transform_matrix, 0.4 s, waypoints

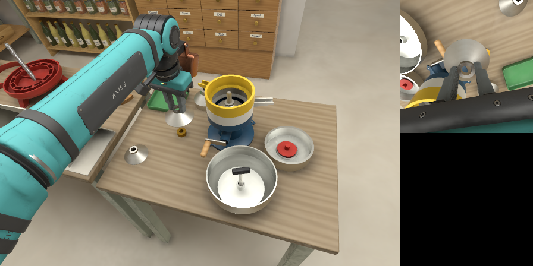R 746 -128 225, 0 0 -100, 30 96 0, 28. Camera 274 -343 721, 60 20 -78, 18 -98 -12
matrix: -0.955 0.296 0.002 0.746 0.296 0.955 -0.003 -0.128 -0.003 -0.003 -1.000 0.225; gripper: 0.028

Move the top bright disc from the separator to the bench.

matrix: -0.963 0.268 -0.001 0.717 0.268 0.963 -0.003 -0.094 0.000 -0.003 -1.000 0.095; gripper: 0.000
